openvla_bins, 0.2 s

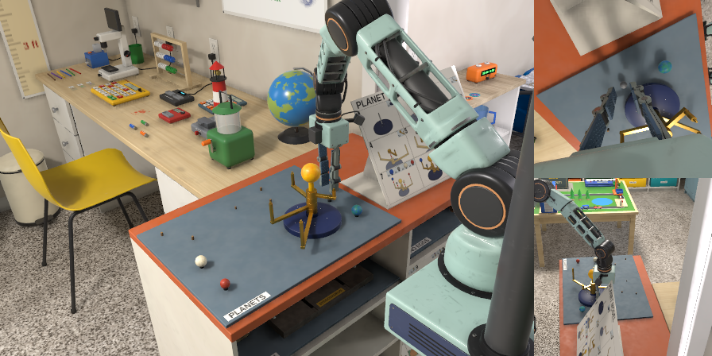R 167 9 1337, 7 87 49, 46 40 -79, 32. Camera 747, -7 -87 -49

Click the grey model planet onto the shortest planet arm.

128 134 130 128 128 128 60
